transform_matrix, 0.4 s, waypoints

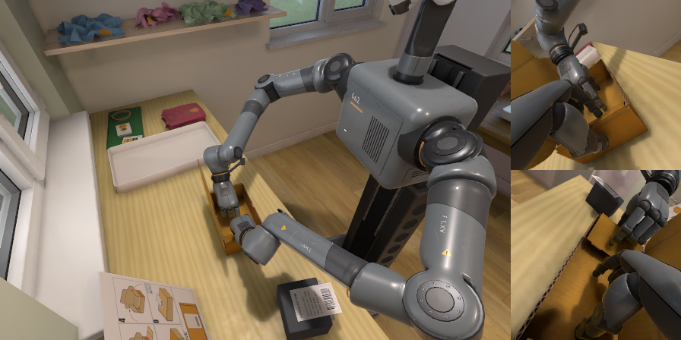R 499 -97 18, 1 0 -100, -1 100 0, 54, tips 17 -2 124, 28 95 125, 6 44 74, -13 41 65. L 481 32 58, 3 -20 -98, -16 97 -21, 16, tips 17 -24 124, 26 -70 125, 6 -44 75, -13 -40 67. Base. Camera 565 489 783, -19 -70 -69, -96 28 -2
right matrix: -1.000 -0.013 0.007 0.499 -0.012 1.000 0.004 -0.097 -0.007 0.004 -1.000 0.018; gripper: 0.054; thumb: 0.017 -0.002 0.124; index: 0.028 0.095 0.125; middle: 0.006 0.044 0.074; ring: -0.013 0.041 0.065
left matrix: -0.987 -0.160 0.035 0.481 -0.163 0.966 -0.203 0.032 -0.001 -0.206 -0.979 0.058; gripper: 0.016; thumb: 0.017 -0.024 0.124; index: 0.026 -0.070 0.125; middle: 0.006 -0.044 0.075; ring: -0.013 -0.040 0.067
base: 0.000 0.000 0.000

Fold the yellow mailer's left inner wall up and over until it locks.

right matrix: -1.000 -0.011 0.002 0.498 -0.011 1.000 -0.003 -0.101 -0.002 -0.003 -1.000 0.004; gripper: 0.055; thumb: 0.017 -0.003 0.124; middle: 0.006 0.044 0.073
left matrix: -0.987 -0.160 0.031 0.483 -0.163 0.966 -0.202 0.035 0.003 -0.204 -0.979 0.056; gripper: 0.000; thumb: 0.017 -0.032 0.123; index: 0.025 -0.061 0.124; middle: 0.006 -0.044 0.071; ring: -0.013 -0.040 0.063
